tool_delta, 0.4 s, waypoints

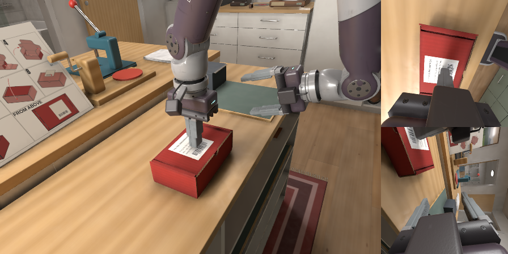R 134 274 567, -81 31 50, -26 -95 16, 80. L -13 330 466, 0 100 1, 85 0 -53, 0. Base. Camera 407, -4 53 84, 100 7 0

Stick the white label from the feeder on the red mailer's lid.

R500500500499500499500 L501507501500499500500 B500500500
